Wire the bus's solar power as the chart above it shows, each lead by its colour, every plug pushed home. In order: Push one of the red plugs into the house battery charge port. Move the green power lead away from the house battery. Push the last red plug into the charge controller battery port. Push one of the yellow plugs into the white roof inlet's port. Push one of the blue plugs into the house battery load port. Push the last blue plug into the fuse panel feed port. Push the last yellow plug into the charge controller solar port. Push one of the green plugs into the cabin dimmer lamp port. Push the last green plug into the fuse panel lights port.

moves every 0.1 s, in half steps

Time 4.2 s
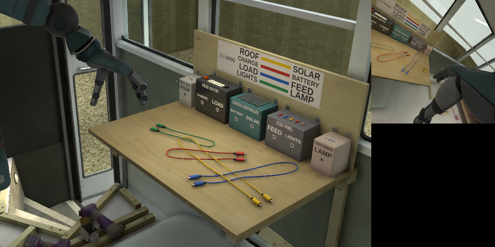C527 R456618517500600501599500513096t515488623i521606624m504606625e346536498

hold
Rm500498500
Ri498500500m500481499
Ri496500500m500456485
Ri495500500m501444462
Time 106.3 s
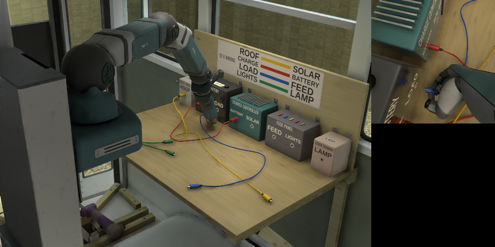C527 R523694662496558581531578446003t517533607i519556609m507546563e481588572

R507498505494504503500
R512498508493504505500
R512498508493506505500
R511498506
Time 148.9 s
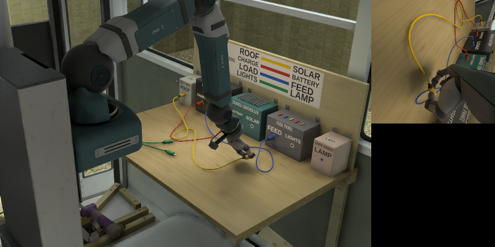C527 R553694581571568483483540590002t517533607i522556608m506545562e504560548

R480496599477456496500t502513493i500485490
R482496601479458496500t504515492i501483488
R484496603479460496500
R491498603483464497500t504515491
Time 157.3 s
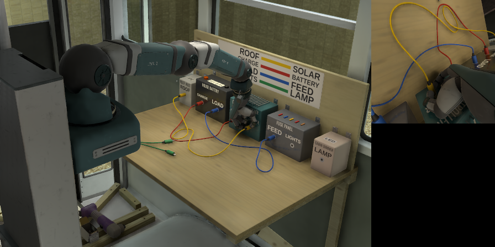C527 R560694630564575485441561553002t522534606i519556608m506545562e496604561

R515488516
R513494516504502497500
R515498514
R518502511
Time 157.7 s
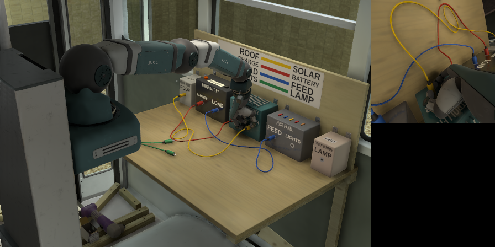C527 R560694630565575486441561553002t522534606i519556607m506545562e496604562

R521498506502506500500
R523494504
R520494507
R516494509
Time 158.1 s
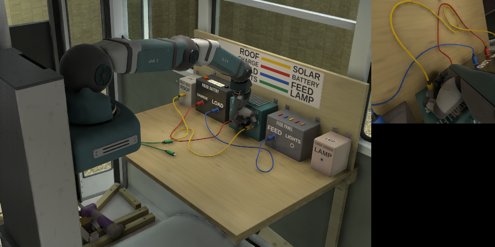C527 R560694630565575486441561553002t522534606i519556607m506545562e496602562

R509496506500506502500
R505498503498504502500
R500500500
R496502499
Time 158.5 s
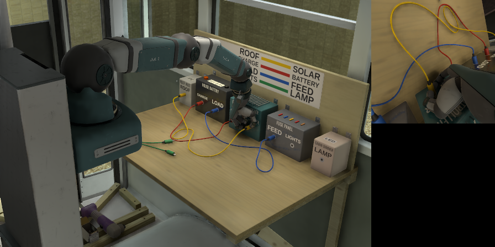C527 R560694630564575486441561553002t521534606i519556608m506545562e496599562

R496502499
R496502499498502502500
hold
hold
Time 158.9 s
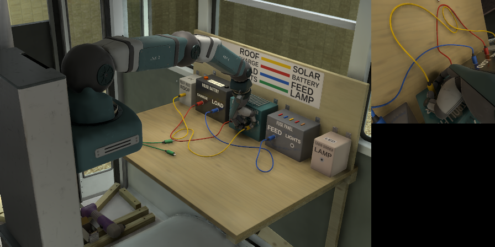C527 R560694630564576485441561553002t520534606i519556608m506545562e496599562

R498502500500500500500
hold
hold
Rt500509495i502490494
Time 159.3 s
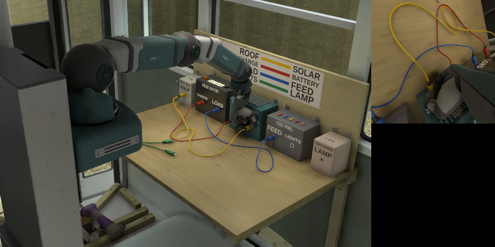C527 R560694630564576485441561553002t520534606i519556608m506545562e496599562

Rt500500499i500499500
Rt500498500i499502500
Rt500496500i498504500
Rt498491499i498512499m500499503
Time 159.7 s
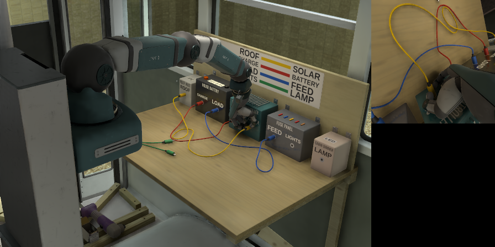C527 R559694630564576485441561553007t521530607i519559608m506545562e496599562

Rt496480502i497521499m500498507
Rt495483501i497517499m500499508
Rt496490500m500499507
Rt497495498m500500505
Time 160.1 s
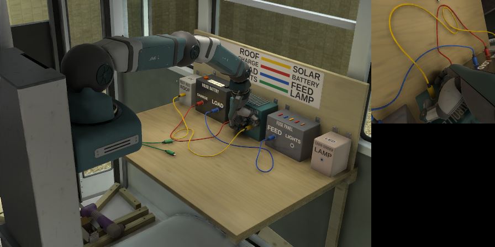C527 R559694630564576485441561553031t518515608i516578607m506543571e496599562

Rt496497498m500500504
hold
hold
R494488499
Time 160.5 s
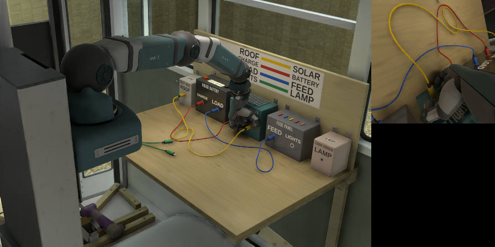C527 R559694630564576485441561553031t516514607i516578607m506544574e496598562

R479472494500496500500t496498498
R459456487502498500500
R437450481506504499500t500501499
R423450480512508498500t502501499
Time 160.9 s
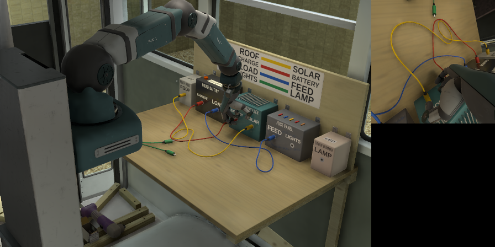C527 R551686628564575487442560555031t513514607i516578607m506544574e494577563

R413454482518512497500
R409460480522514498500t502501500
R405468483524516500500
R403476483527516501500
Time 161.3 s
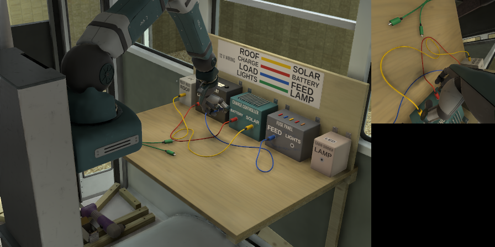C527 R529677624565575493451549572030t516516607i516578607m506544574e484555561

R404482485529516503500
R402488486531516504500
R400496488532514506500
R400504488530512509500
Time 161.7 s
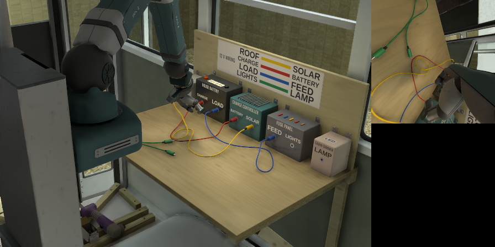C527 R508675621563578504459528586030t516516607i516578607m506544574e475544560

R402514490530508509500
R405526493528506511500
R411540494527504511500
R426558495522502510500
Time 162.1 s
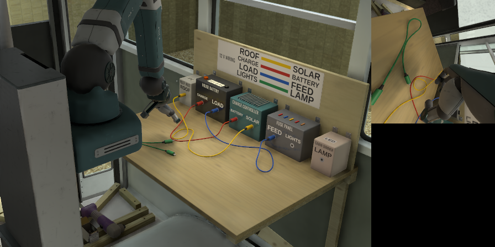C527 R488682620557580518461507592030t516516607i516578607m506544574e467547565

R445572500516500507500
R468568502509500504500
R484554501
R494532501
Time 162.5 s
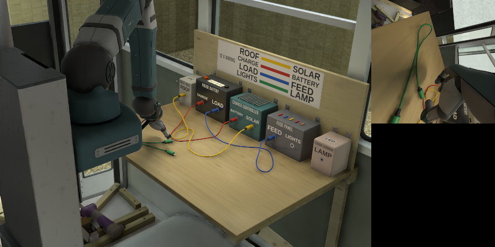C527 R482695620554581523461500592030t516516607i516578607m506544574e465561573

R498512500500500500500
hold
hold
R500500500
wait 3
R509514504511502496500t501504499i501495500
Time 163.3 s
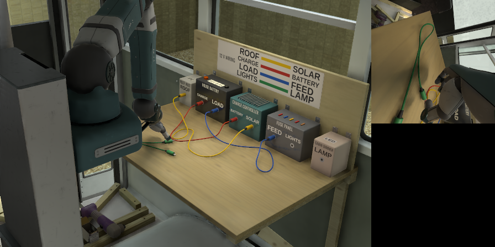C527 R482695620554581523461500592030t516516607i516578607m506544574e465563573

R520526507521502494500
R519534505521504494500t501506499
R515532503517502495500t500504500i500495500
R508526501i500495500
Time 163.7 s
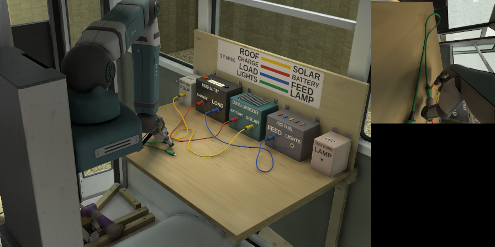C527 R486701622558575531463490592023t517521606i517573607m506544574e468575576

R502518502
R500508502t500501500i500495500
R500504500500500500500t502503500i501495500
Rt502503501
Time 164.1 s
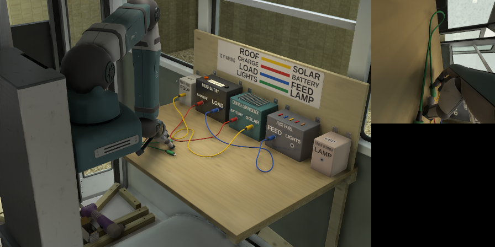C527 R486704622559574533463488592017t515523606i517567607m506544574e468577576

R500504500t502504501i500495501
Rt502504501i500496501
Ri500495500
Rt503504500i501494499
